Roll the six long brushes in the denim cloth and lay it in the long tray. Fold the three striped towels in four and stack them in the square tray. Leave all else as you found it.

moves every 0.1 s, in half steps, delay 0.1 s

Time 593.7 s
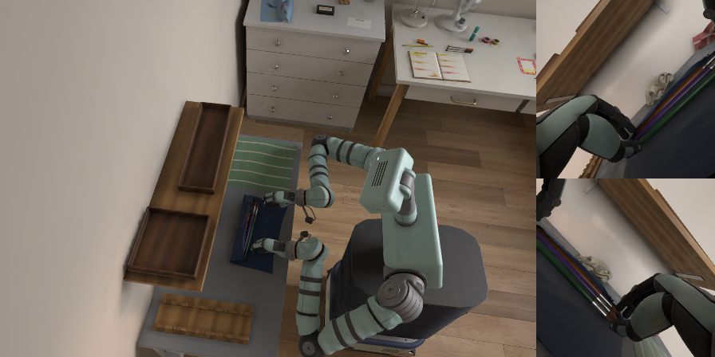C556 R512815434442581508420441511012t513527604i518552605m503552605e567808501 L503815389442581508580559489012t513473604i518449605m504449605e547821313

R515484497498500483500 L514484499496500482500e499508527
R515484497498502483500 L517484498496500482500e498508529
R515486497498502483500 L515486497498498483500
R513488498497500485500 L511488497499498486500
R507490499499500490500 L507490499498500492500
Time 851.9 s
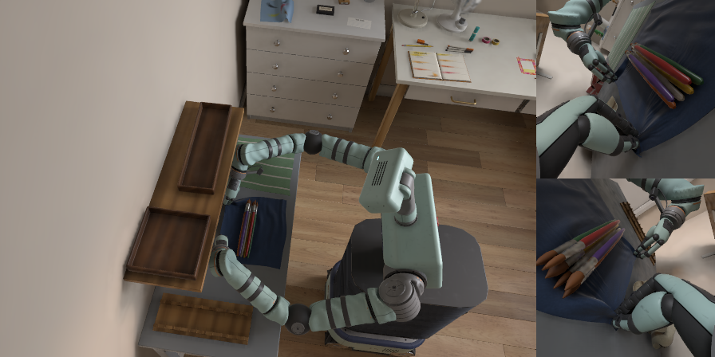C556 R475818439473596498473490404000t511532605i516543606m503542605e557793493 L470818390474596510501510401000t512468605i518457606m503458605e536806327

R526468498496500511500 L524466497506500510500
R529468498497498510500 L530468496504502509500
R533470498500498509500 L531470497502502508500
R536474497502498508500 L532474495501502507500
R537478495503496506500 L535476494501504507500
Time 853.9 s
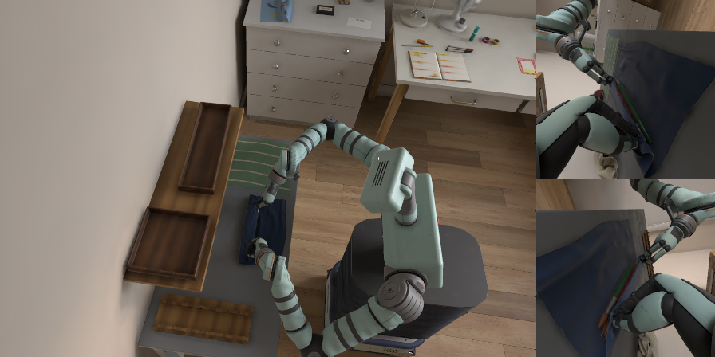C556 R503816436447585505483495402000t512532605i516543606m503542605e573796511 L497816387447584509490505401000t512468605i518457606m503458605e548820311

hold
Rt502516494i501491496m500498498 Lt502485495i499509496m500503498
Rt502505498i502500499m500505500 Lt501496498i499500499m500495500
Rt501493499i501511500m500513500 Lt501507499i500489500m500487500
Rt500488499i500514499m500514500 Lt500512500i499486500m500486500
Rt500485499i500515499m500514500 Lt500514500i500485499m500487500
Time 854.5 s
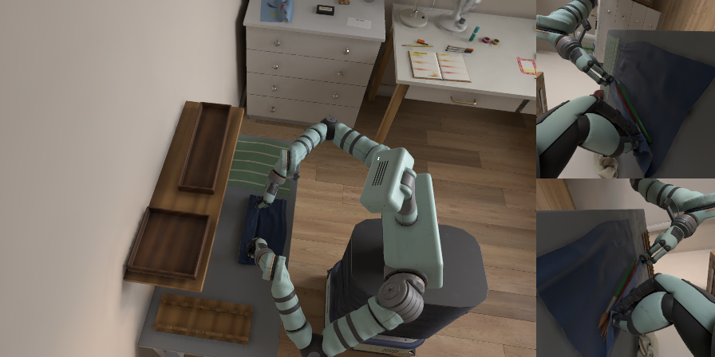C556 R503816436447585505483495402005t513531604i518548606m503549605e573796511 L497816387447584509490505401004t513469604i518452606m503451605e548820311

Rt500491500i500508499m500507500 Lt500509500i500492499m500493500
Ri500503500 Lt500503500i500497500m500497500
Rt500500501
Ri500499501
Li500501500
R505496503498500499500 L506496497499502497500
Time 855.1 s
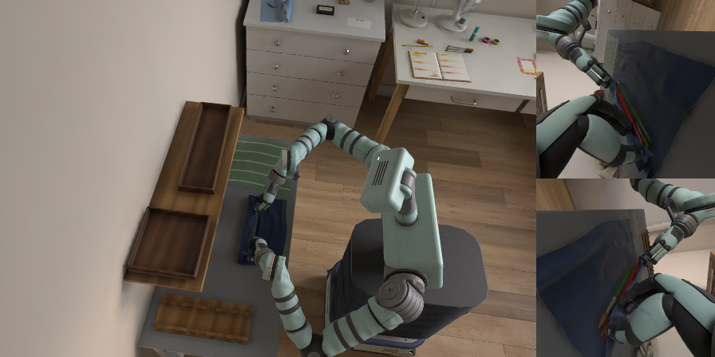C556 R503816436447585505483495402026t512520605i518559605m503559605e573796511 L497816387447584509490505401025t513479605i518441605m503442605e548820311

R514498508497500496500 L512498491499502493500
R522500510499500490500 L517498486499500490500e501498494
R528500511501500487500 L523498488497500485500
R529494509500498479500 L525496489495502481500
R526488507498498474500 L524488490493502476500
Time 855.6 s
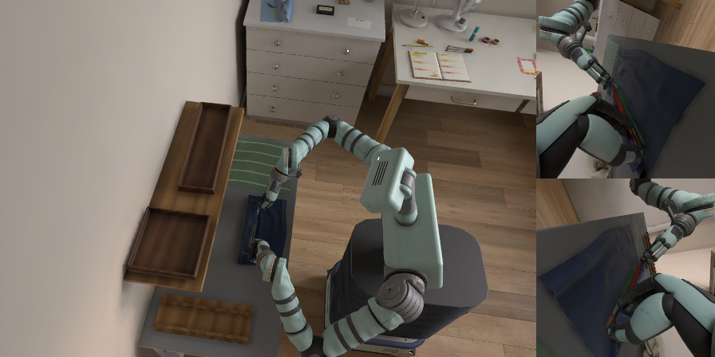C556 R508817438453588504483496402025t512521605i518558606m503559605e576794514 L500817385454588509490504401025t513479605i518442605m503442605e548819309

R525484505498498474500 L524484493492500473500
R524482502498496471500 L526482494492500473500
R525484500498496474500 L526484494493500476500
R526488498498498478500 L528490495496500479500
R529494498499500481500 L532494495497500480500
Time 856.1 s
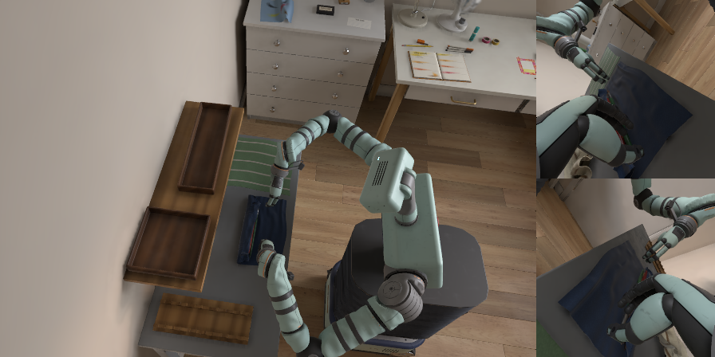C556 R515814439476597502485498401025t512521605i518558606m503559605e574788514 L507814383476597502490500401025t513479605i518442605m503442605e544808305

R529498498498498483500 L532496495498500483500
R529498498498498483500 L532496495498500483500
R529498498498498483500 L532496495498500483500e499496497
R526496498497498485500 L530498496497500485500
R523498499499500486500 L527500497497500485500
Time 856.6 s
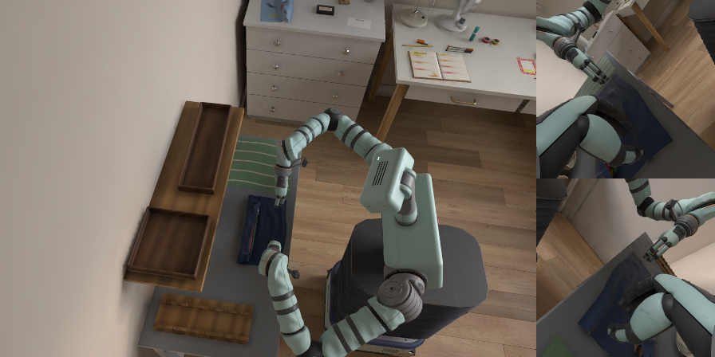C556 R523814439492600500486499401025t512521605i518558606m503559605e575785515 L516813381492600500490499400025t513479605i518442605m503442605e544805303

R517498498499500490500 L520498497499500490500
hold
R503496499501500498500
hold
hold
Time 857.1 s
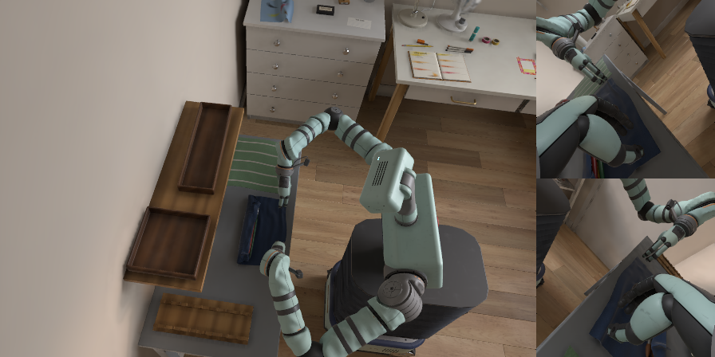C556 R526814438500600499486499401025t512521605i518558606m503559605e575785515 L520814381500600499490499401025t513479605i518442605m503442605e544804302

R503506499 L503504499
R503514499 L503512499
R503518499 L503518499
R500522500 L503522499
R502520501 L500520500
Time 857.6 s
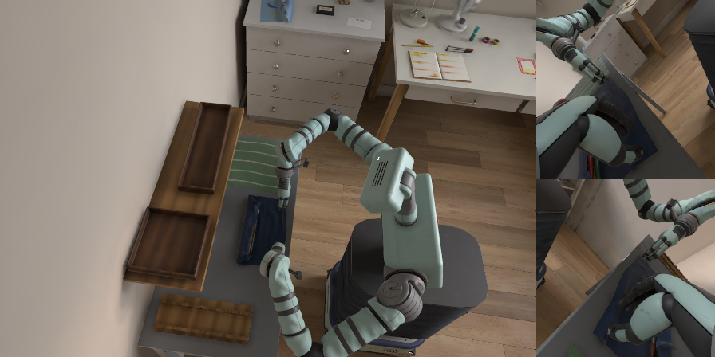C556 R526817438500600499486499401025t512521605i518558606m503559605e575786515 L520817381500600499490499401025t513479605i518442605m503442605e545806302

R503516499 L500516500
L503508499
R503500499
hold
hold
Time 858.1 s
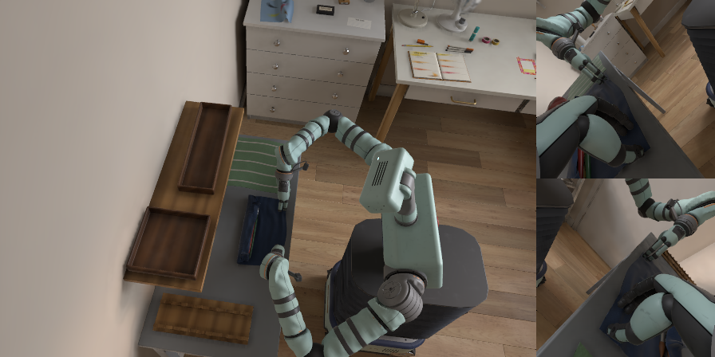C556 R526821438500600499486499401025t512521605i518558606m503559605e576788515 L520821381500600499490499401025t513479605i518442605m503442605e546809301

hold
R501498498 L502498501
R501500498 L502500501
R503502499 L501502498
L501504498
L503504499
R500502500
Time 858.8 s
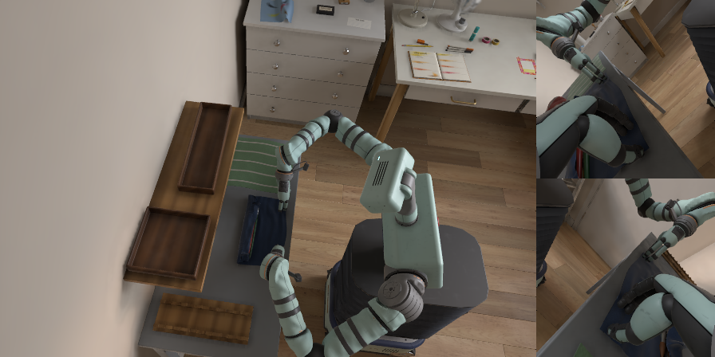C556 R526821438500600499486499401025t512521605i518558606m503559605e576789515 L520822381500600499490499400025t513479605i518442605m503442605e546809301

R500504500t501500499
Ri500501499 L501504498498502499500
hold
Rt501500500
hold
Rt501505500i500497500m500499500 Li500499501
Rt501510498i500493499m500497499
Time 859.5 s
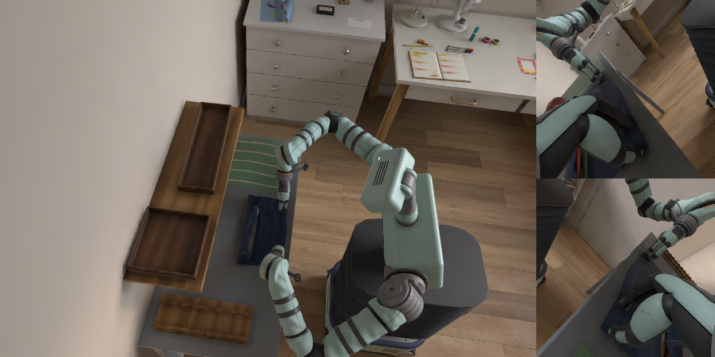C556 R526821438500600499486499401025t512521604i518559605m503559605e576789515 L520822381500600499489499401024t513479605i518443605m503442605e546809302

R501502498t501513497i499492498m500496499 L500502500t500495500i500504500m500504500
R500502496i499493498 L501504503i500505500
R501502494i500494499m500497500 L503504504t500495500i500506500m500504500
R500500496t500504499 L503502504t500495500i500505500m500505500
R500500496i500496500m500498500 L503502504t500495500i500506500
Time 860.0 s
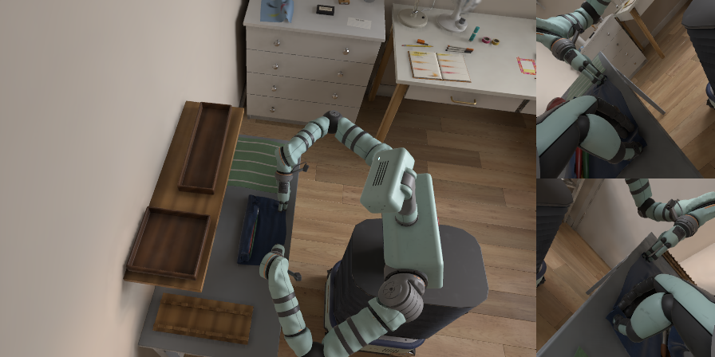C556 R526822437500600499486499401006t513533601i518551604m503553604e575789514 L520821382500600499489499401015t513474605i517447606m503446605e546809302

R501502494t500503500i500496499m500498500 L503502504t500495500i500506500m500505500
R501502494i500496499m500498500 L502504505t500495500i500506500m500505500
R501502494t500503500m500498500 L502504505t500495500i500507500m500505500
R500502496i500497500 Lt500495500i500506500m500505500
Rt501503499m500499500 Lt500494500i500507499m500505500
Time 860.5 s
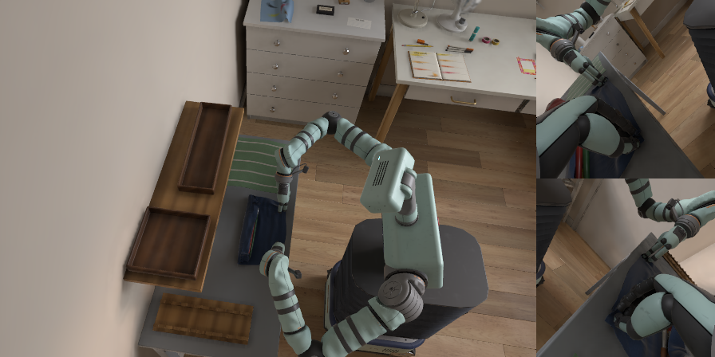C556 R526822436500600499486499401001t513535601i518548603m503550603e574790514 L521821384500600499489499401002t513468605i517455606m503453605e545809304

R501504498t501504499i500497500 Lt500493500i500507498m500505500
R501504498i500497499m500498500 Lt500494499i500503499m500506500
Lt500497498m500507499
Rt501505498i500497499 Lt501488496i499508497m501505498
Lt501481495i499511496m501505498
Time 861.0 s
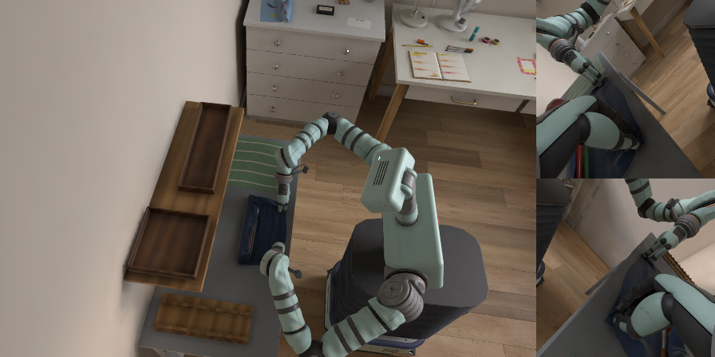C556 R526822436500600499486499401000t513535602i518547603m503548603e574790513 L521821384500600499489499401000t512469606i518457606m503458606e545809304

Lt502476493i499513495m501506497
hold
Li497512495
hold
Li495509496
R500498500 L498500499500498500500
R498490499502498501500 L498492499
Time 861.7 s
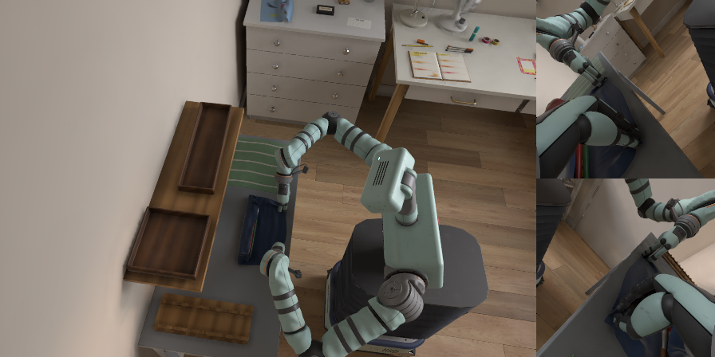C556 R526822436500600499486499401000t514535602i518547603m503548603e574790513 L521821384500600498489498401000t512466606i522461605m503458606e545809304

R497478498503498504500t500506498i499496499 L496478500500500504500
R494466499502500505500 L494466499501500507500t502479493
R492462502501500507500m500499500 L491460500502498508500
R487464502500500509500 L487462502503500506500
R483468502498500508500 L483466502503500506500
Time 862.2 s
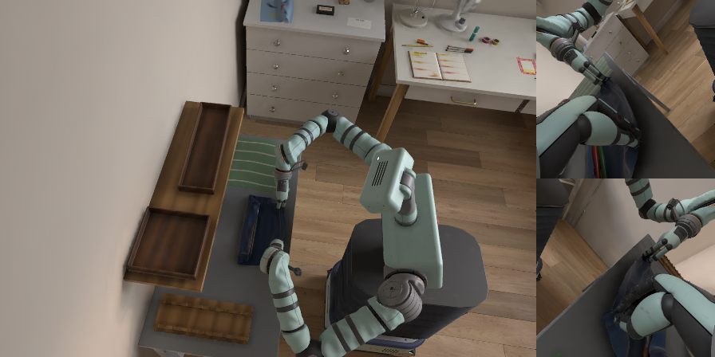C556 R524815436495600500487500401000t513535602i517547604m503548603e573786513 L518814384495600500491499400000t512466606i522461605m503458606e543805304

R480470503498500508500i500495499 L478468502505500507500
R480472503497500510500 L476468503505500507500
R478474502497500510500t501506498m500499500 L476470503505500507500
R480476503498500508500i500495498 L478474502505500507500
R483480502497502505500m500498500 L483478502503500506500
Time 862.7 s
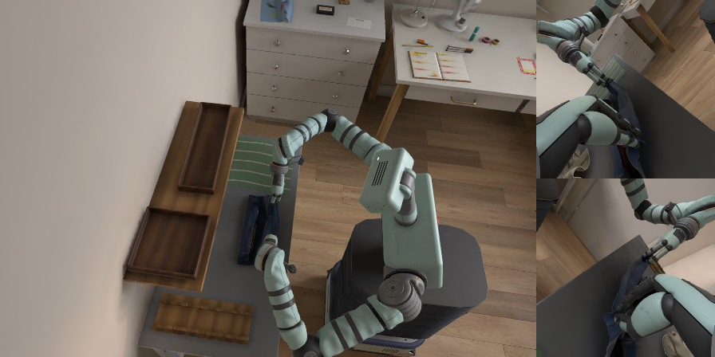C556 R517808437488599498487496401000t513535602i518547604m503547604e572784512 L511807385489599504490503401000t512466606i522461605m503458606e541801306

R490486501498502503500t501507498i500494498 L488484500
R497492501 L496492500501498503500
R500496500i499494498
L503498499500500500500
Rt501507497m501498499
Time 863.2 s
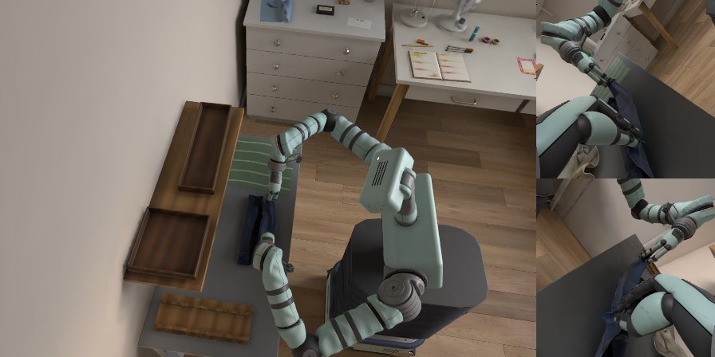C556 R515805437485599497486495401000t513536602i518547605m503547604e571783512 L509804385486599505490503401000t512466606i522461605m503458606e540800307

hold
hold
R493496501501500503500 L491494500501500503500e498508512
R482494504499500506500 L479490500503500506500
R474492506498500508500 L471488502505500507500
R468492508497500510500 L465488501504500509500
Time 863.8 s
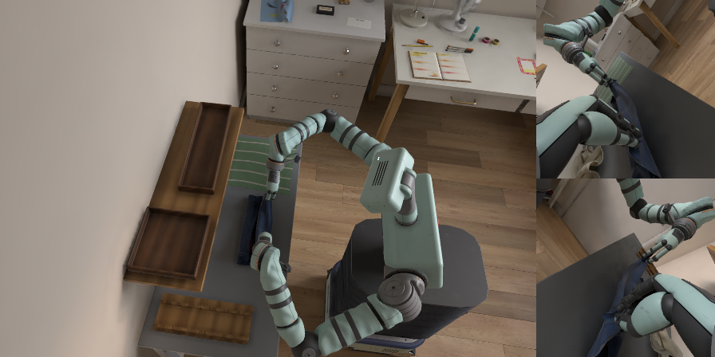C556 R512805438483598496487494401000t513536602i517547605m504547604e570784511 L505803385484598506490505401000t512466606i522461605m503458606e540800308

R466494508498500512500 L462490502503500511500
R467496507498502512500 L461494504505500512500
R465500506499502511500 L461498504505498512500
R466506504500500512500 L461506504503498511500
R469510503500500512500 L464512503503500511500
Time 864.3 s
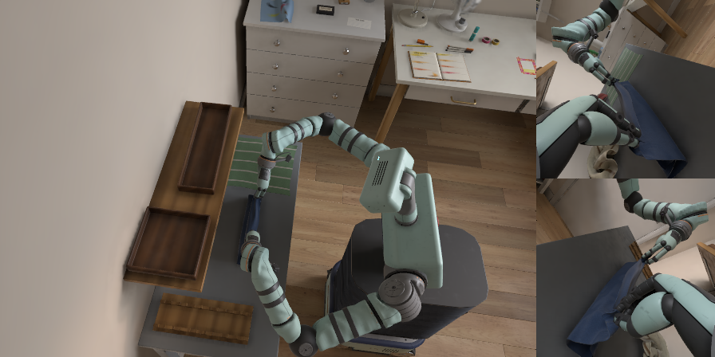C556 R502805440473596494487491401000t513536602i517547605m504547604e568786509 L494802387475596510490508401000t512466606i522461605m503458606e538801312

R470514504499502511500 L466514504504500509500
R470518504498502508500 L469520503504498509500
R473522503499502506500 L471526502
R478526502499500506500 L476530503502498505500e504528523
R482530504499500506500 L480532503502500505500
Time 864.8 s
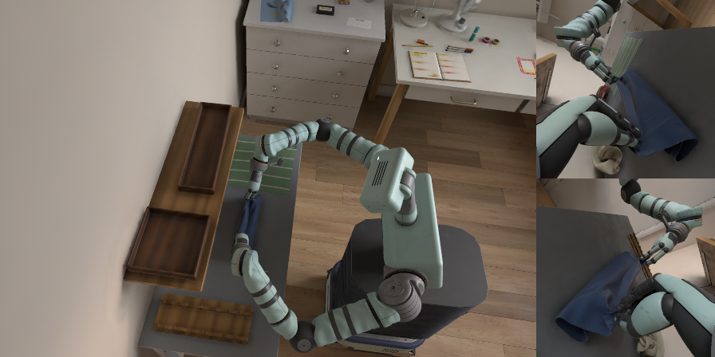C556 R493811441466594494487488402000t513536602i517547605m504547604e566791506 L484809388469594512490510401000t512466606i522461605m503458606e538806317

R486532501500500504500 L485534503502500505500
R490532501 L488534500
R497528501501502503500 L497532498
R501520498 L503526499
R503510499 L503512499
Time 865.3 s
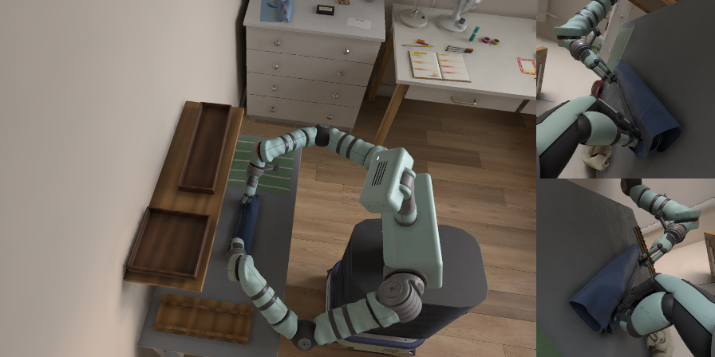C556 R489820441463593494487488402000t513536602i517547605m504547604e566797505 L481819388466593513490510401000t512465606i522461605m503458606e540812319

R503502499
hold
hold
Rt501507498
Rt500501499i500498499m500502500 Lt501488496i496502499m500501498
Rt500490501i500507500m499509501 Lt500506499i497490501m500490499
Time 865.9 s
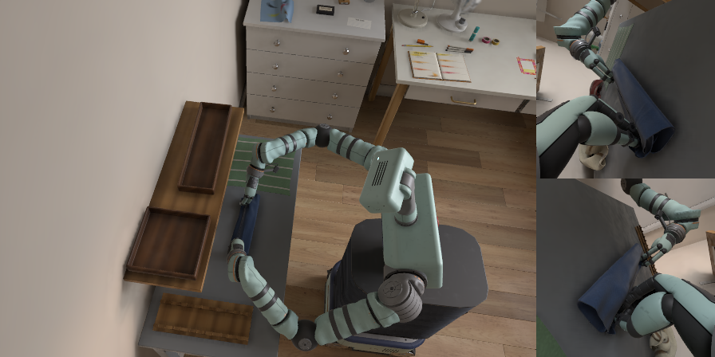C556 R489821441463593494486488402000t513536602i517547605m504547604e567798505 L481820388466593513490510401000t512465606i522461605m503458606e541814319

Rt500483502i500513501m499514501 Lt500519500i497480501m500483499
Rt500482502i500514501 Lt502519498i498479500m501485499
Ri500511501 Li498483499m501488500
Rt500491501i500504500 Lt501506499i499493499m500495500
Rt500493501 Lt500501500
